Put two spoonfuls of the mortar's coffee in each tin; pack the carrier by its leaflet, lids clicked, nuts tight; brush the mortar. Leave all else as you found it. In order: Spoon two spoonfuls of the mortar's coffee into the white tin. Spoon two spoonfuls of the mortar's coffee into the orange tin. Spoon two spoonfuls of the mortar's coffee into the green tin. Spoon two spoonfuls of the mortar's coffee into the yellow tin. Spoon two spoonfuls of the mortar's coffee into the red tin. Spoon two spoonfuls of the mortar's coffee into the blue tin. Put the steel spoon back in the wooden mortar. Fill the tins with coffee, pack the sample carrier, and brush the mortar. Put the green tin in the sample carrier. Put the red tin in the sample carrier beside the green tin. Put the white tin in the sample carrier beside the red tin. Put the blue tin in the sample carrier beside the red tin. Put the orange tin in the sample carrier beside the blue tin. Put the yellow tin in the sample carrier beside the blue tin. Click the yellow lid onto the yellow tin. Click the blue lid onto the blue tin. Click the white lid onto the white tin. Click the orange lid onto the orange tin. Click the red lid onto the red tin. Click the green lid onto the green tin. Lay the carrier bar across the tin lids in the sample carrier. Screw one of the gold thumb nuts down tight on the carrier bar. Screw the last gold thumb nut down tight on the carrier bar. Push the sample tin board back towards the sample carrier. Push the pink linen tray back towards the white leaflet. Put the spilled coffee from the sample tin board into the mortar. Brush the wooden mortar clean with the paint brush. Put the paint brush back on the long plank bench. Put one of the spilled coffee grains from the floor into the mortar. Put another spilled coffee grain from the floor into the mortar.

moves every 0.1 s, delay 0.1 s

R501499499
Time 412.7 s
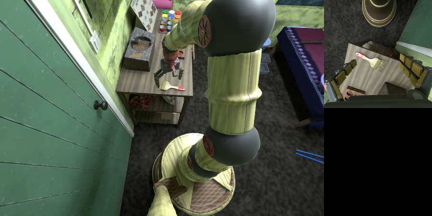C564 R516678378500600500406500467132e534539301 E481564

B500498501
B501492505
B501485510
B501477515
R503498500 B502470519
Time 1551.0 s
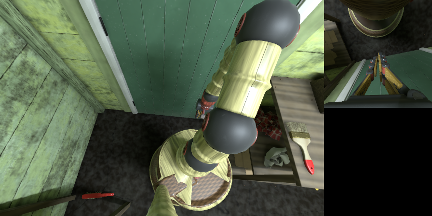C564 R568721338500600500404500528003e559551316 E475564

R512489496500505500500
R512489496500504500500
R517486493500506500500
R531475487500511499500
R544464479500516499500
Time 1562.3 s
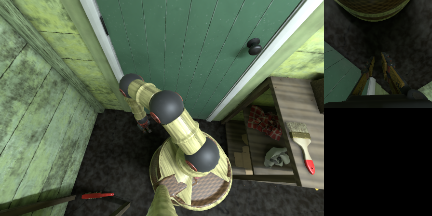C564 R465808337501600500428500430024e468636331 E475564

R461549502500493501500
R466549511
R470547518501499501500e523566477
R474545520
R476547521
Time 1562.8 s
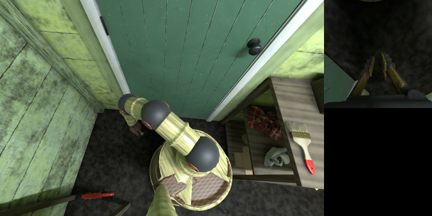C564 R450832339502600499434500425024e466660325 E475564

R487539512
R492521508
R497509504501500502500e502514500
Re500505501
hold
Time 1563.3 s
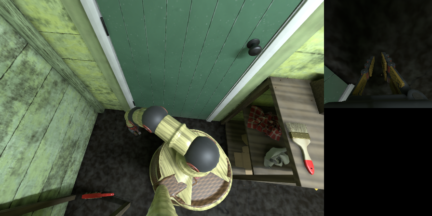C564 R442849346501600500434500425024e472682321 E475564

hold
hold
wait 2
R501498500
hold
hold
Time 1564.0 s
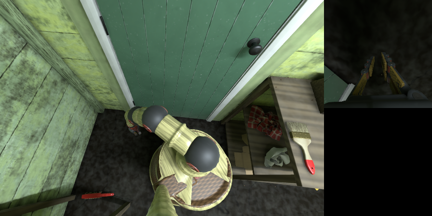C564 R442849346500600500434500425024e472682321 E475564

hold
B501501500
B506504500
B515509500
R500499500 B523514500
B530518500
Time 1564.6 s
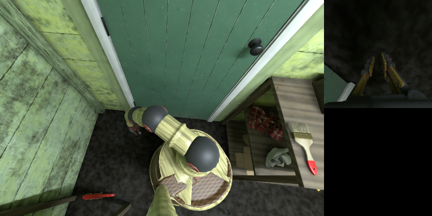C564 R441848347500600500434500425024e469682323 E475564

B536521500
B539523500
B539524500
B538523499
B535521499
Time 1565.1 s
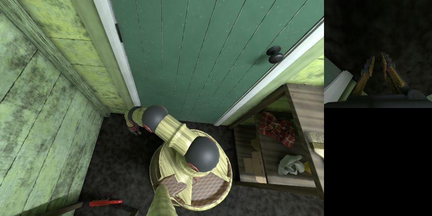C564 R442849346500600500434500425024e470681322 E475564

B529518500
B522513500
B513508500
hold
hold
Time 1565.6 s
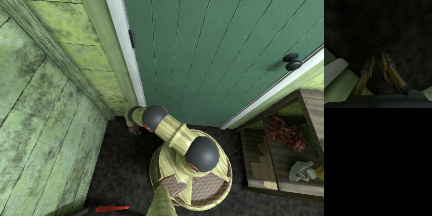C564 R443849345500600500434500425024e472681320 E475564

R504505498
R509516495
R516530490
R519537489
R515533491
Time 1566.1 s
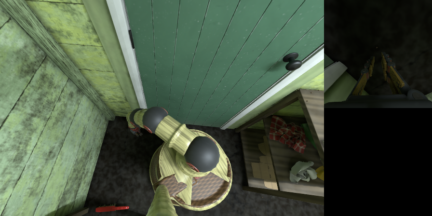C564 R447858343501600500434500425024e476693319 E475564

R505521497
R499511500
R500507500
R501503500
hold
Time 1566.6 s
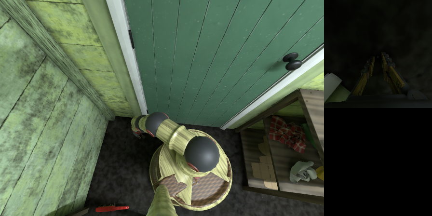C564 R449868342500600500434500425024e479701317 E475564

hold
R501501500500500500490
R501501500500500500490
R501501500500500500490
hold
hold
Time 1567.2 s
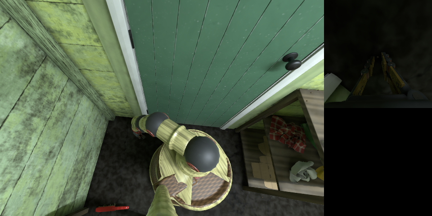C564 R449868342500600500434500425019e479701317 E475564

R500501499500500500487
hold
hold
hold
hold
R500496500
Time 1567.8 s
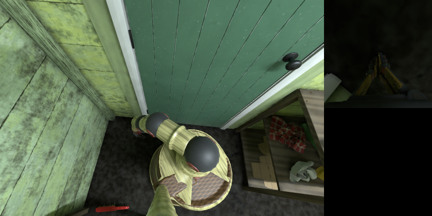C564 R449868342500600500434500425003e479702316 E475564

R500490500
R500482500
R500476501
R501475500
R500478500
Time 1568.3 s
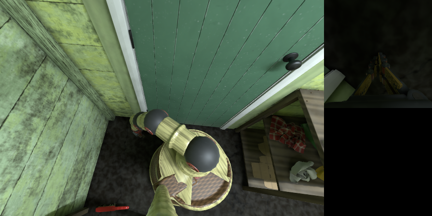C564 R449859342500600500434500425003e476691319 E475564

R500485500
R500492500
hold
R500498500
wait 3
R499498500
hold
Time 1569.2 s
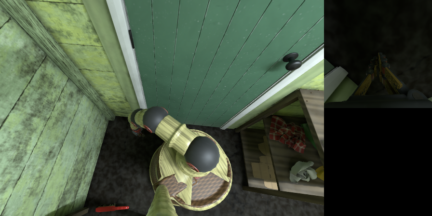C564 R449856342500600500434500425003e474687320 E475564

hold
hold
B498498500
B490492500
B478484500
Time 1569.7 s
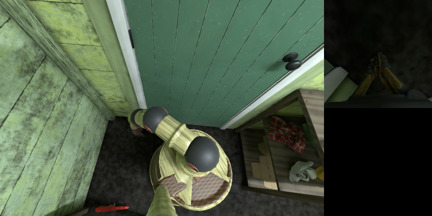C564 R450856341501600500434500425003e474687320 E475564

R501497500 B467476500
B458471500
B454467500
B453466499
B455468499
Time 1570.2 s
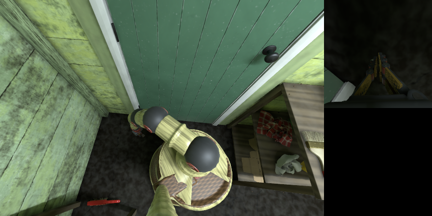C564 R449856342500600500434500425003e474687320 E475564

B460472500
B468477500
B479485500
hold
hold
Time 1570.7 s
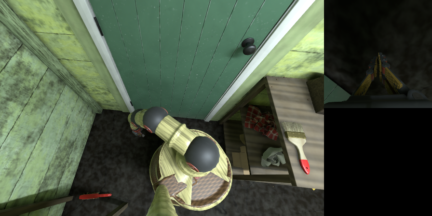C564 R448856343500600500434500425003e473688321 E475564

hold
hold
hold
hold
hold
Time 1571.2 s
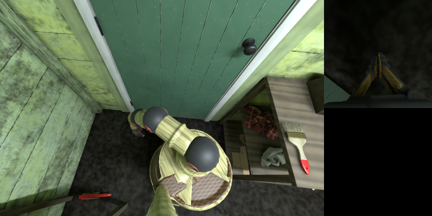C564 R449856342500600500434500425003e474687320 E475564

R502491499
R505482496
R512471489
R521463481
R527456477
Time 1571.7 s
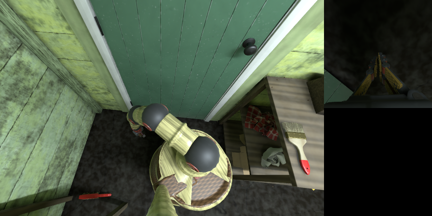C564 R454845337500600500434500425003e472673321 E475564

R531452474
R532450475
R530447480499501499500
R527444491499503499500
R525442502499505499500
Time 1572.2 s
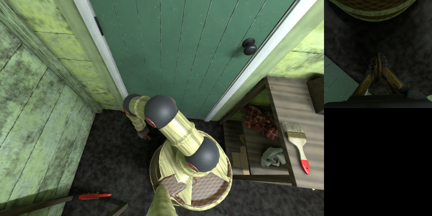C564 R470817327499600501433500426003e474643322 E475564

R524442513499507499500
R524443520499509499500
R526444523499510499500
R528446524500511499500
R531448524500511500500
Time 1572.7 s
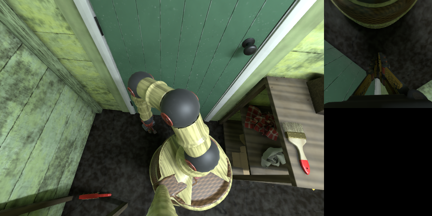C564 R483786337500600500421500438003e488613330 E475564

R534449524499512499500
R537450523499512499500
R538451523500513500500
R540453521500513500500
R542453520499513500500
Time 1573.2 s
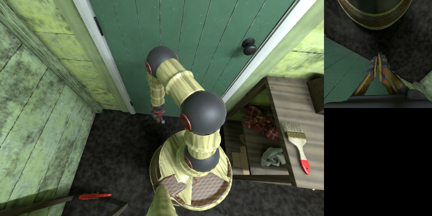C564 R503760349499600501409500458003e510587332 E475564

R544453517499513499500
R545454516500514499500
R547455514499514499500
R548455512499514499500
R549456509500514499500
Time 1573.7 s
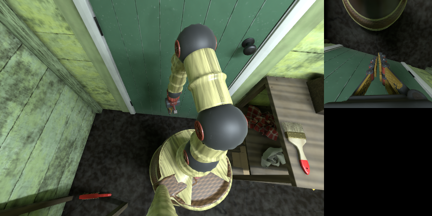C564 R527736356499600500402499482003e532567325 E475564

R549456506500514499500
R550456504499514498500
R551457501499514498500
R551458498499514499500
R550457496499514499500
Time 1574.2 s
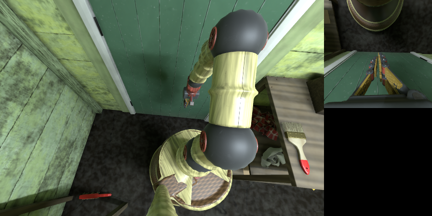C564 R553713358498600501400498508003e547551309 E475564

R550457493499515498500
R551458491499515498500
R551458489499514499500
R550458489499514499500
R551459491499515498500
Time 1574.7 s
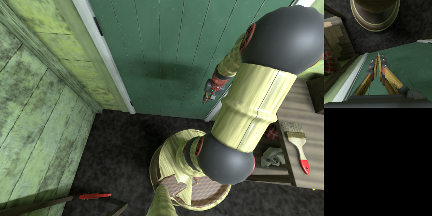C564 R580690353498600501406498535003e553541291 E475564

R553460494499514498500
R555461497499513499500
R555463500499513499500
R555463501499512499500
R555462501499511499500
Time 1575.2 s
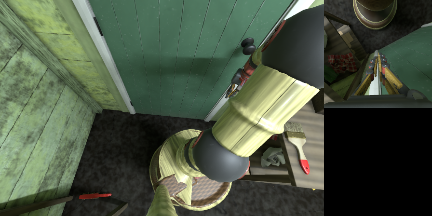C564 R609671351499600501418499557003e558537286 E475564

R555462501499510499500
R556463501499510499500
R557465500499510499500
R558467499500509499500
R558469498500509499500
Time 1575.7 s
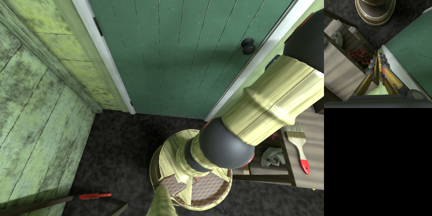C564 R639652351499600501429499571003e568538289 E475564

R558470497500509499500
R559471496499508499500
R560472494499508499500
R560474493500508498500
R559475491501508497500
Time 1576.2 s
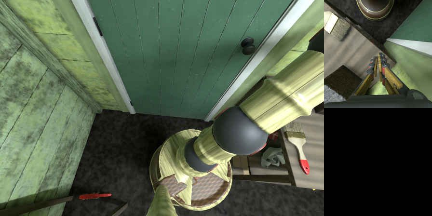C564 R671638349499600500442499581003e585543294 E475564

R559476490503507495500
R560477488504507493500
R560479487504507492500
R560481486505507491500
R560484485505506490500
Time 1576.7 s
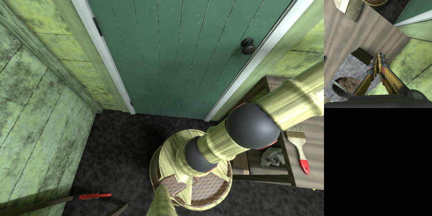C564 R699627344508600505452499588003e598549294 E475564

R560486484504506490500
R561491483504506490500
R561496484504506490500
R556501486504505490500
R548504489503504491500
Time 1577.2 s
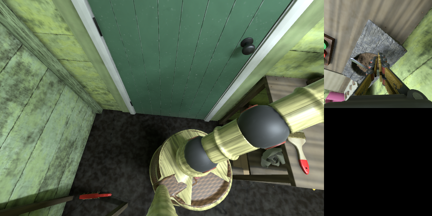C564 R735624334527596511462499593003e617563292 E475564

R533505494502503493500
R519506500502501495500
R507503502
hold
Re501494501
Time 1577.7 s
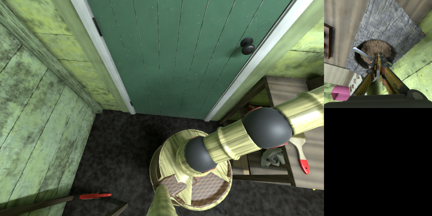C564 R745626333533593513465499594003e622568292 E475564

hold
Re502495501
Re502495501
R499498499
Re502494501
Re502494501
R499499499
Re502494501
Re502495502
hold
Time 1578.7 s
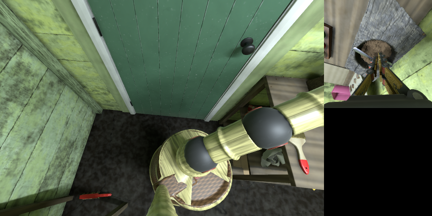C564 R745627333533593513465500594003e622568292 E475564

hold
R498498500500500499521
hold
hold
hold
hold
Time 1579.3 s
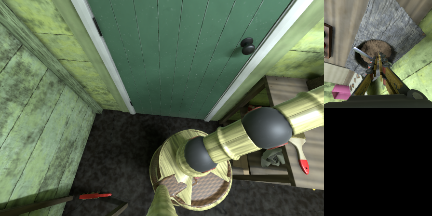C564 R745626333534593513465500593012e621568292 E475564

hold
hold
hold
hold
hold
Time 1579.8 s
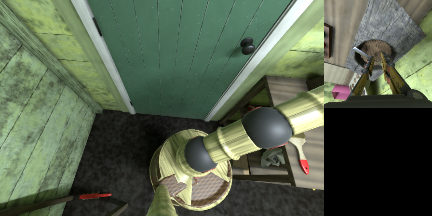C564 R745626333534593513465500593024e621568292 E475564

R499490499
R495483500
R478484504499495502500
R458490508498490504500
R445496512497487504500
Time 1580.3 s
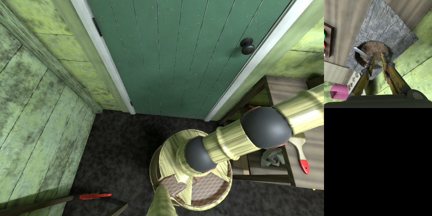C564 R736622335530594514458500591024e615561291 E475564

R438501513496485505500
R436505514496484506500
R437508514496483506500
R441513514496484506500
R444519516496484506500
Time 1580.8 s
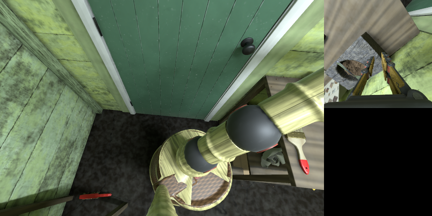C564 R703625343518597514433502574024e595547290 E475564

R450528517496484506500
R454536519495483505500
R456541520495483504500
R458542520495484504500
R460541518495485504500
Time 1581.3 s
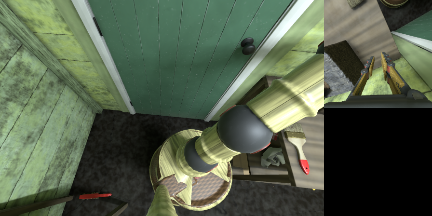C564 R679645354507599509414501550024e588546295 E475564

R464537516496486503500
R473527511498489503500
R483515507499493502500
R492505503
hold
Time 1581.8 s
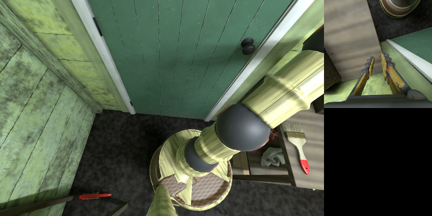C564 R666659360502600505406500535024e587548299 E475564

R500498498
hold
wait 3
R500498498
hold
hold
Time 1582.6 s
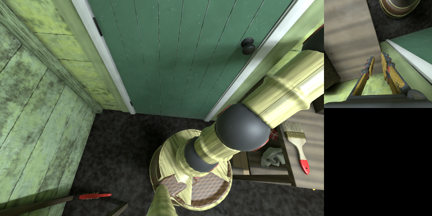C564 R666659359502600505406500535024e587548299 E475564

hold
R500504503500500500496
R501511506
R502517507
R501519506
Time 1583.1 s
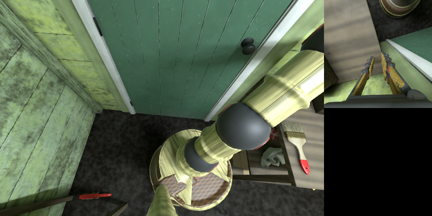C564 R667664362501600505406500535022e589550302 E475564

R500514503
R499507500
R499502499
hold
hold
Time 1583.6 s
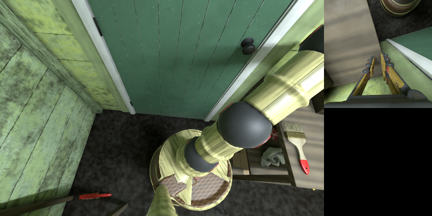C564 R667668363502600505406500535020e591552303 E475564

hold
hold
hold
R499500499500500500487
hold
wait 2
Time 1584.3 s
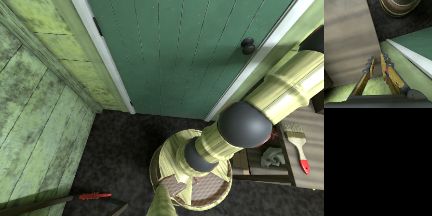C564 R667668363501600505406500535019e591552303 E475564

R500500498
hold
R500497498
R499492498
R500482496
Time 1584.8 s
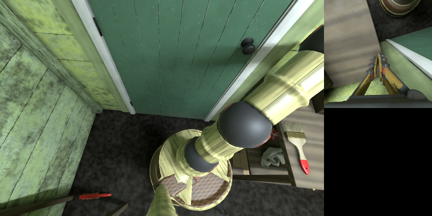C564 R667668363501600505406500535004e590552303 E475564

R505466490
R511453484500501500500
R519447481501504499500
R527449480503509498500
R536454479505514497500
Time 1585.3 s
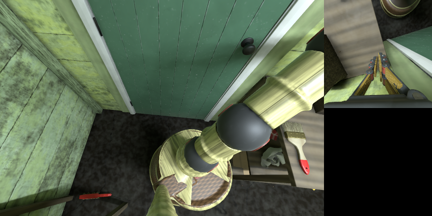C564 R673647356503600506408500539004e588545296 E475564

R542460477505518497500
R546464477506521496500
R549467479506521495500
R551473481505519495500
R555480482504518495500
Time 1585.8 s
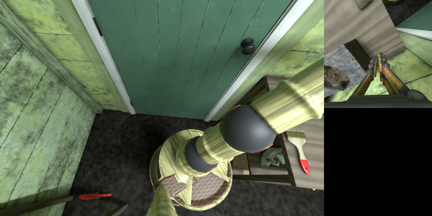C564 R698627345513598514427500569004e595547291 E475564

R559487484504518494500
R561492485504517494500
R561494486503516494500
R559495487503516494500
R553498489503514494500
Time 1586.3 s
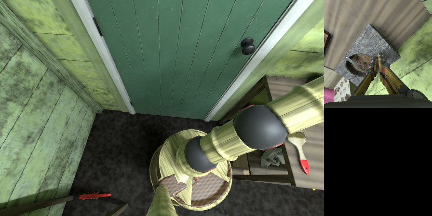C564 R727622337525596514450500587004e611557291 E475564

R542503490502511494500
R523510495501506496500
R506512499
R498507500
hold
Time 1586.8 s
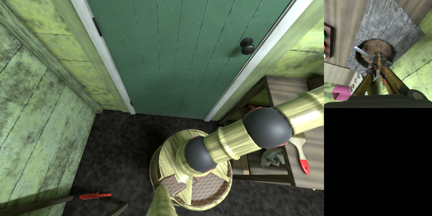C564 R745626333533594512465500594004e622569292 E475564

hold
hold
hold
hold
R498498500
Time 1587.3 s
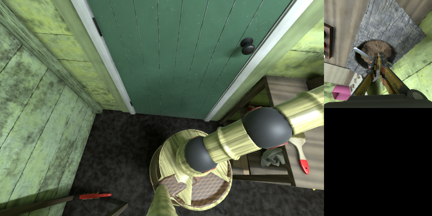C564 R745626333533593512465500594004e621568292 E475564

R498499501
hold
hold
hold
R498498499500500500520
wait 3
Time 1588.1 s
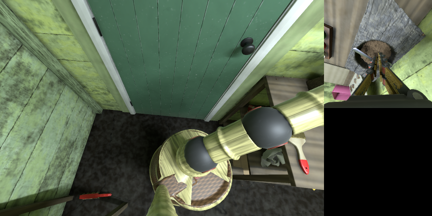C564 R744626333533593512465500594004e621568292 E475564

R499498500
hold
hold
hold
hold
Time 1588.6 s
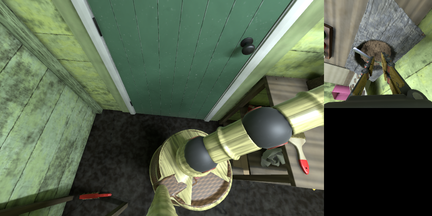C564 R744626333533593512465500594024e621568292 E475564

hold
R498490499
R496483500500498500500
R483483502498489502500
R469491505496479504500
